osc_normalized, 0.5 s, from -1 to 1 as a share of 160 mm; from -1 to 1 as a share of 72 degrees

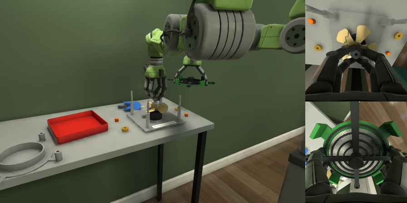R 556 -225 969, 0 0 -100, -76 -65 0, 126, tips 18 -81 142, 18 81 142, -18 82 142, -18 -81 141. L 531 22 935, 0 0 -100, 0 -100 0, 0, tips 19 5 146, 18 -6 145, -18 -6 146, -18 6 146. Base. Camera -171 515 1205, 78 -53 -32, -56 -83 2

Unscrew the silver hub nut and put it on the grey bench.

[0.000, 0.000, 0.000, 0.000, 0.000, 0.000, -1.00, 0.000, 0.000, 0.000, 0.000, 0.000, 0.000, 0.000, 0.000, 0.000, 0.000, 0.000, 0.000, 0.009, 0.040, 0.117, 0.000, 0.001, -0.007, 1.00, 0.000, 0.000, 0.000, 0.000, 0.000, 0.000, 0.000, 0.000, 0.000, 0.000, 0.000, 0.000, 0.000, 0.000, 0.000]
